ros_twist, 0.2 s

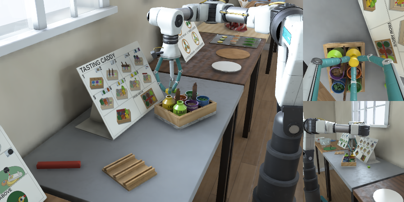R 449 -168 127, 0 0 -100, 27 -96 0, 21, tips 0 -17 198, 15 9 198, -14 9 198. Base. Camera 321 1087 693, 14 -89 -44, -99 -16 0

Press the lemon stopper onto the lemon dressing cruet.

twist: {linear: {x: -0.005, y: -0.002, z: -0.036}, angular: {x: 0.00, y: 0.00, z: 0.00}}
gripper: {position: 0.019}
thumb: {thumb_x: 0.000, thumb_y: 0.000, thumb_z: 0.000}
index: {index_x: 0.000, index_y: 0.000, index_z: 0.000}
middle: {middle_x: 0.000, middle_y: 0.000, middle_z: 0.000}
cmd_vel: {linear: {x: 0.000, y: 0.000}, angular: {z: 0.00}}
